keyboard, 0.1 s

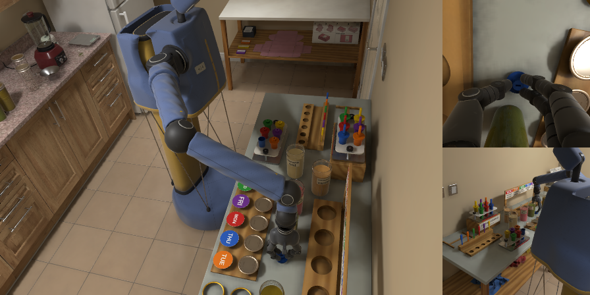R 96 1365 812, -4 100 1, -98 -4 18, 15, tips 0 -20 176, 15 17 177, -15 17 178. Base. Camera 1397, -8 68 73, 99 11 0

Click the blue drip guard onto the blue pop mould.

> r11 e1 x14
